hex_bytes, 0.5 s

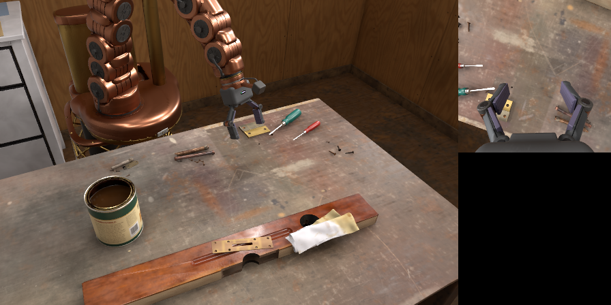R 57 604 844, 31 90 -30, -70 0 -72, 91. Camera 697, 0 63 78, 100 -1 0

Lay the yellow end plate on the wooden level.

50A38374667C7FFB2C0CD
